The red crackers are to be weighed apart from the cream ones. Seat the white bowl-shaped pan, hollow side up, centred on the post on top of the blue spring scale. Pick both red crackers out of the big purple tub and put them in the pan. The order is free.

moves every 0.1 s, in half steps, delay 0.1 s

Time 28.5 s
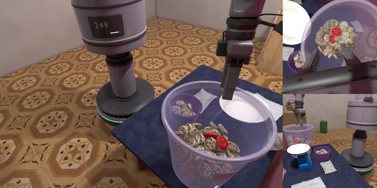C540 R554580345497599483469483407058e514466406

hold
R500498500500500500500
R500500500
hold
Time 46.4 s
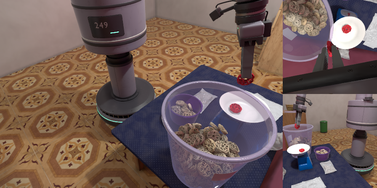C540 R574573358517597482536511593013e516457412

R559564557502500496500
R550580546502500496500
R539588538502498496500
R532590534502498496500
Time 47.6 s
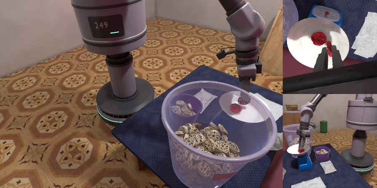C540 R592614375520597484535508593013e527499421

hold
hold
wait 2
R498500500500500500510
hold
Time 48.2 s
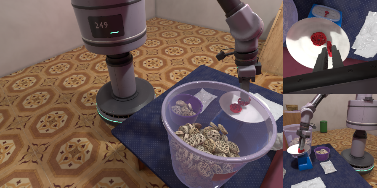C540 R592614374521596484535508593013e527498421

R500500500
hold
hold
hold
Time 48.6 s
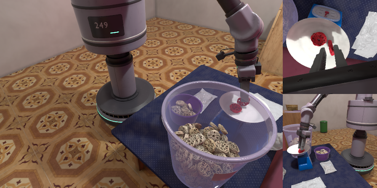C540 R592614374521597484535508593023e527498421

R498482500500500500540
R498464502500500500540
R497444506500500500537
R492432515
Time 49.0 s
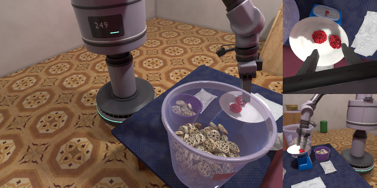C540 R592609375521596484536508593073e528493421

R489426525
R488428534
R488436534
R489448527
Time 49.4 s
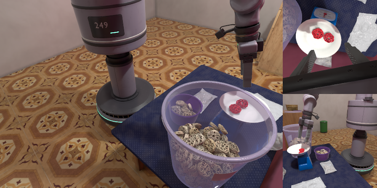C540 R589593381522596483535508593080e529473422

R493462523
R494472517
R497486508
R498496502
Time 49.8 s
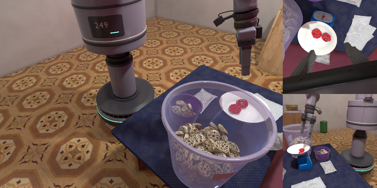C540 R588586385521596483536508593080e528461425

hold
hold
hold
hold
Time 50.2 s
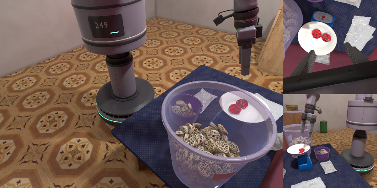C540 R588586385521596484535508593080e528461425

hold
hold
hold
hold
